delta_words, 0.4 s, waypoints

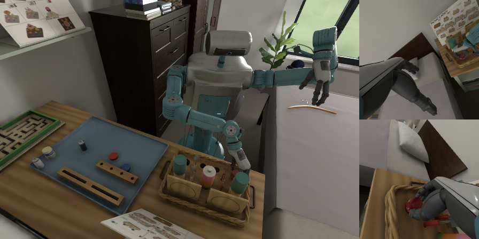R 296 711 448, -3 100 -3, 45 -1 -89, 33, tips 15 22 124, 21 69 125, 4 70 125. L 556 384 623, 0 100 0, 3 0 100, 96, tips 15 12 123, 21 -106 124, 4 -106 125. Base. Camera 778, 3 66 75, 100 -4 0

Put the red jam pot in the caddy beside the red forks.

R open 6t500497500i500504500m500504500 L right 0 B500500500
